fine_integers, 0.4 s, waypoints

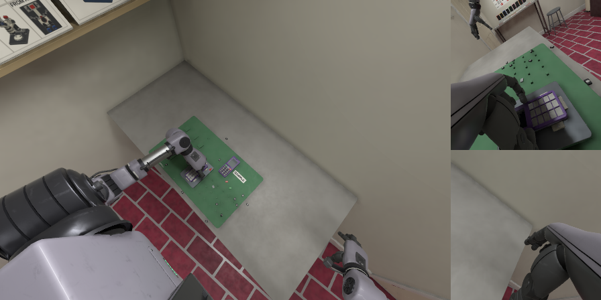R 428 -319 131, 0 0 -100, 100 0 0, 96, tips 15 -12 123, 26 105 124, 5 106 125, -16 106 122, -40 102 103. L 275 314 26, -8 -2 -100, -13 99 -1, 28, tips 15 -18 108, 24 -76 110, 5 -45 63, -12 -43 56, -28 -40 51. Base. Head 45 68. Camera 201 40 889, 27 27 -92, 70 -71 0
42829,-31900,13066,-22216,-22193,47,9600,1503,-1200,12308,2592,10546,12443,500,10622,12529,-1610,10621,12173,-3973,10204,10318,27540,31404,2641,1924,-30535,231,2762,1487,-1772,10844,2355,-7581,10964,500,-4488,6267,-1175,-4262,5590,-2774,-4010,5066,0,0,0,7768,11806

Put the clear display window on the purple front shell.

42833,-31891,13081,-22217,-22195,46,9600,1500,-1193,12310,2591,10539,12445,500,10616,12531,-1610,10615,12175,-3972,10200,10320,27555,31378,4118,1921,-30540,224,3105,1489,-1437,10931,2355,-7781,11064,500,-4388,6867,-1175,-4062,6190,-2774,-3910,5466,-2,22,1,7759,11807
